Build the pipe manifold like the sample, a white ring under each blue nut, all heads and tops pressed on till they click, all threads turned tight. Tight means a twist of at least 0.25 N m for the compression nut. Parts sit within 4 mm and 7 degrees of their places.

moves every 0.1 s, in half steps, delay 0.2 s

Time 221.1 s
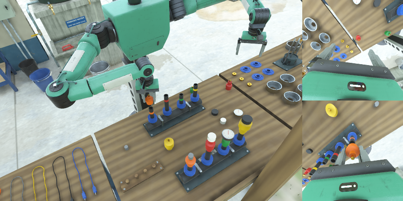C546 R478688426499600500400499499042e391634396 L620669485500600500404500530108e619611579

hold
R497516502
R497534502
R497542502
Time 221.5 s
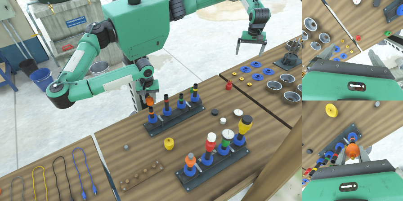C546 R478688426500600500400500499042e391635396 L620669485500600500404500530108e619611579

R498538501
R498532501
R496524501
R496512501
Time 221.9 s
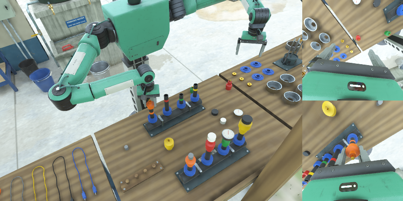C546 R479697426499600500400499499042e391639396 L620669485500600500404500530108e619611579

hold
hold
hold
R498512501
R498522501
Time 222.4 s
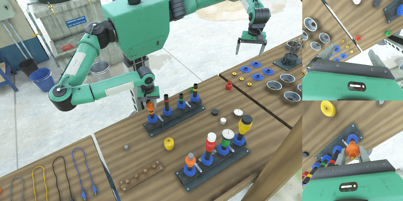C546 R478699426500600500400500499042e390641397 L620669485500600500404500530108e619611579

R497528502
R497528502
R497536502
R497540502
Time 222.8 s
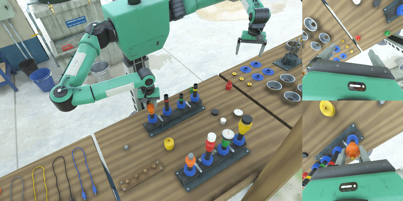C546 R478701426500600499400500499042e390642397 L620669486500600500404500530108e619611578

R496536501
hold
hold
R497518502500500500500
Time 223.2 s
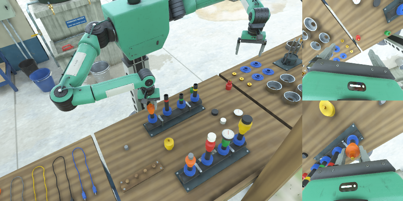C546 R479702426500600499400500499042e390642397 L620669486500600500405500530108e619611578

R497502502
R498500501
R497498502500500500518
hold
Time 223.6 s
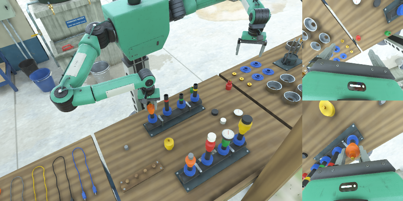C546 R479702426499600499400499499042e391643397 L620669485500600500404500530108e620611578

hold
hold
hold
R498500501
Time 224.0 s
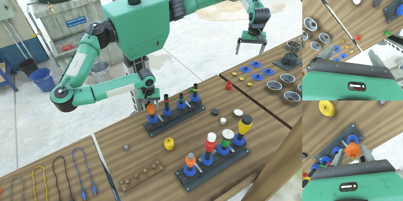C546 R478702426499600499400499499060e391642397 L620669486500600500404500530108e619611579

R498500501
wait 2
R498476501
R498452501
R497430499
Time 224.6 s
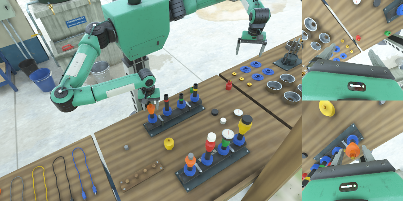C546 R479702426499600499400499499060e391642397 L620669485500600500404500530108e619611579

R491424497500500500497e494458495
R477444484e474462501
R458478468500500500496
R436518449
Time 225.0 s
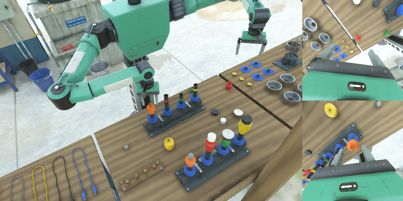C546 R478689425500600499400500499057e390636396 L620669485500600500404500530108e619611579

R421546435500500500495
R412562429
R412568429500500500494
R415576432
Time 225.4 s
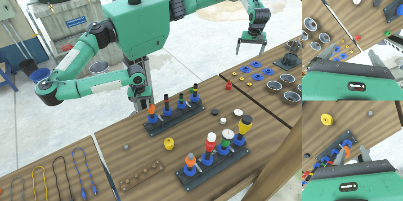C546 R467691415499600499400499499048e375634401 L620669485500600500404500530108e619611579

R422582437500498500500
R430594444
R441604453
R457610466e496522508
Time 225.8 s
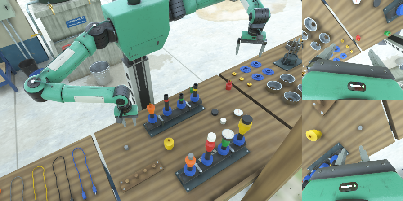C546 R449707401499600500400499498042e358637410 L620669485500600500404500530108e619611579

R471608479
R485586489
R493560497
R498528501499500498500
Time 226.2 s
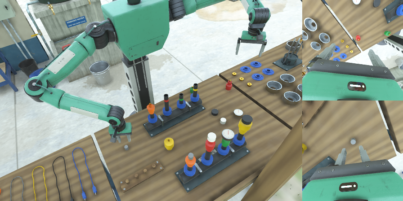C546 R440730393499600500400499498042e356641413 L620669485500600500404500530108e619611578

hold
hold
hold
hold
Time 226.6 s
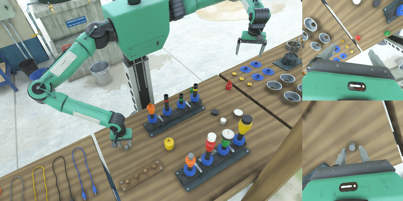C546 R439739392500600500400500498042e357645413 L620669485500600500404500530108e619611578

hold
hold
R500498500
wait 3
R501512502
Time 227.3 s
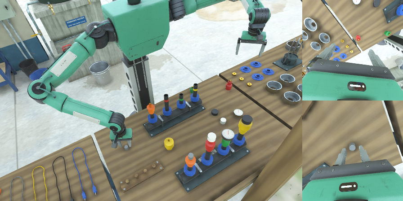C546 R439738392500600500400500498042e357645413 L620669485500600500404500530108e619611578

R500526500
R500534500
R498530501
R498518501
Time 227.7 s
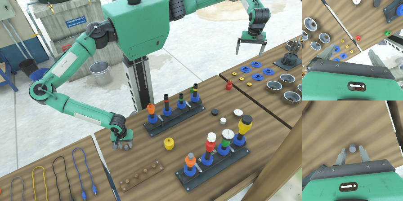C546 R440742392500600500400500498042e358646413 L620669485500600500404500530108e619611578

hold
hold
R499498503500500500469
hold
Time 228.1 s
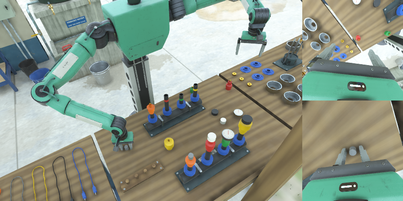C546 R440745392500600500400500498042e359648412 L620669485500600500404500530108e619611578

hold
hold
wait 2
R499476503
R505450507
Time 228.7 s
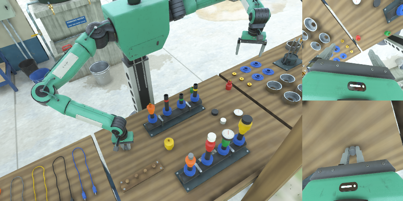C546 R440745392500600500400500498021e359648412 L620669485500600500404500530108e619611578

R521420520
R537402536
R552396547e516474481
R562398555
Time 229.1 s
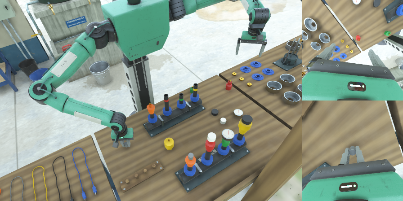C546 R442736394500600500400500498021e358645413 L620669485500600500404500530108e619611578

R565398559
R566398561
R565398559
R565400559
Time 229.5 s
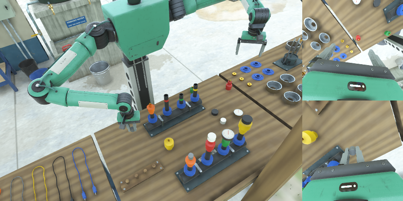C546 R454714404500600499400500498021e363640408 L620669485500600500404500530108e619611578

R565400559e579468460
R564402558e583468462
R558414552e581474469
R548438545e571476476
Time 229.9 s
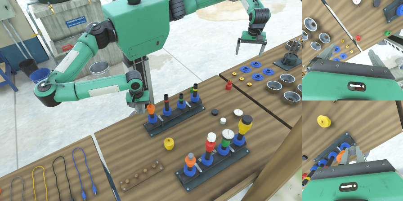C546 R468693417500600499400500498021e377636400 L620669485500600500404500530108e619611578

R529478528e547494487
R512514514e519514496
R501520504e504510499
Re500506500
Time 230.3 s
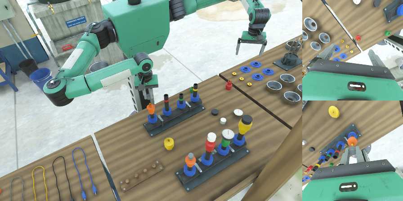C546 R478680426500600499400499498021e391631395 L620669485500600500404500530108e619611579

hold
hold
hold
hold
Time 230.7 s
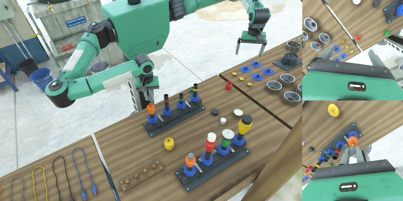C546 R479682426500600500400500498021e391633395 L620669485500600500405500530108e619611579

R496500501
hold
R496500501
hold
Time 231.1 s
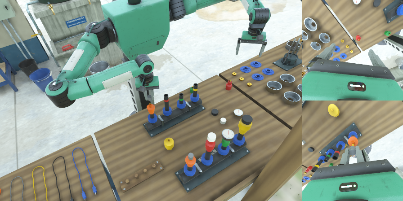C546 R479683426500600500400500498021e391633395 L620669485500600500404500530108e619611579

hold
R496514501
R496528501
R494534499
R496530501
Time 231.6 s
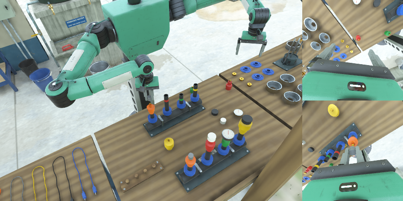C546 R479684426500600500400500498021e391633396 L620669485500600500404500530108e619611579

R497526502
R497520502
R497510499
hold
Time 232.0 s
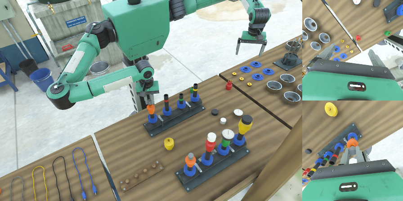C546 R478691426500600500400500498021e390637396 L620669485500600500404500530108e619611579

hold
R497500502
hold
R497508502
R498516501
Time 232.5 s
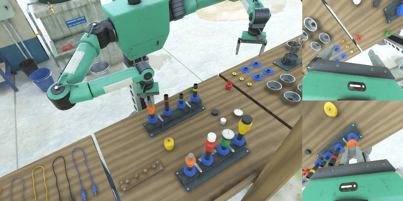C546 R478692426500600500400500498021e390638396 L620669485500600500404500530108e619611579

R497524502
R496532501
R496532501
hold
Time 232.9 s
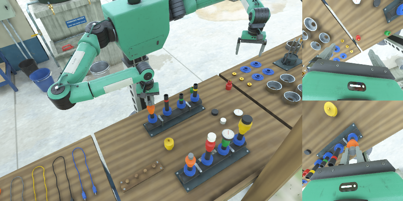C546 R478693426500600499400500498021e390638396 L620669486500600500404500530108e619610578

R496530501
hold
R496528501
R496516501
R497502502500500500500
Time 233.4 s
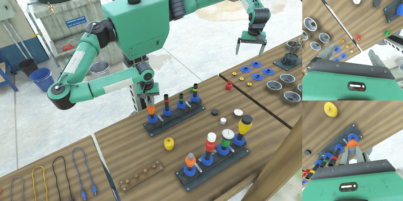C546 R478693426500600499400500498021e390638396 L620669486500600500404500530108e620610578

R497500502
R497500502500500500517
hold
hold
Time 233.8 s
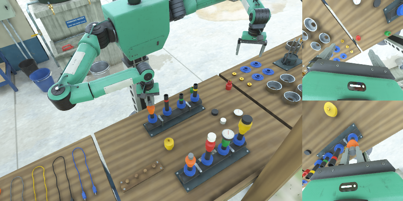C546 R478693426500600499400500498023e390639396 L620669485500600500404500530108e619611578

hold
hold
hold
R498476501
R500454500499500498504
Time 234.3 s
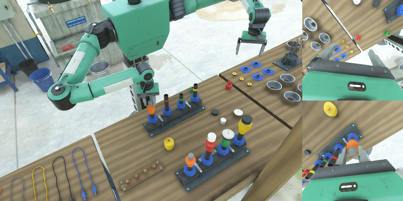C546 R478693426500600499400500498038e390639396 L620669485500600500404500530108e619611579

R505450489
R513466477500500500508e513474494
R526502453501498502500
R538536432500498500514
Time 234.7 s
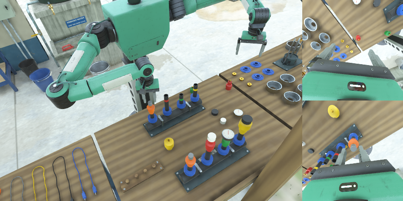C546 R479685424501600499400501498050e391635396 L620669485500600500404500530108e619611579

R547562417500498500500
R549574413500496500508
R549582413
R547588417499496498500
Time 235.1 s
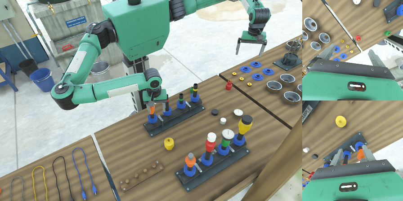C546 R489694410500600500400500496072e396636395 L620669485500600500404500530108e619611579

R537594431
R529596446497498499500
R516582470497498499500
R504560488
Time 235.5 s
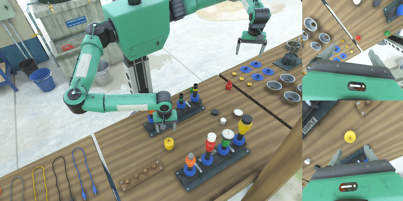C546 R498713394500600501400500494072e405644395 L620669485500600500404500530108e619611579

R499532498
hold
hold
R497498499
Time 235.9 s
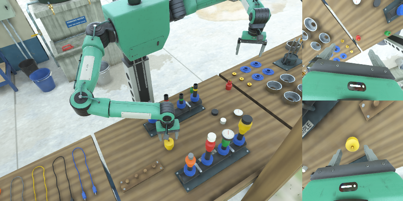C546 R500724391500600500400500493072e408650396 L620669485500600500404500530108e619611579

hold
hold
R498514501
R499532503
R498544504
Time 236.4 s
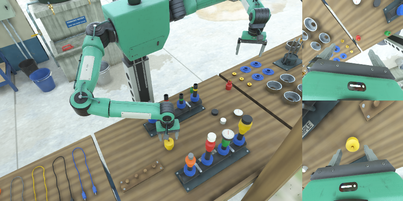C546 R500724391500600500400500494072e408650396 L620669485500600500404500530108e619611579

R497546502
R497544499
R497538499
R497522502
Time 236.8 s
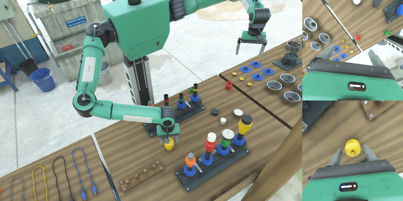C546 R500734391500600500400500494072e410654397 L620669485500600500404500530108e619611579

hold
hold
R497498499500500500470
hold
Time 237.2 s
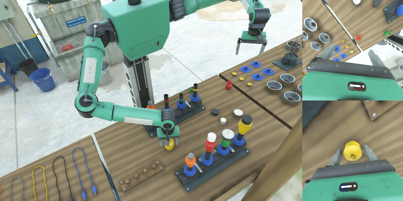C546 R500738391500600500400500494072e411657398 L620669485500600500404500530108e619611579

R498498501
hold
hold
hold
R499478503
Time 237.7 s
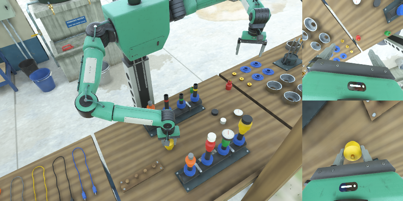C546 R500738391500600500400500494051e411657398 L620669485500600500404500530108e619611579

R503454508
R515430529
R529418553
R544416574
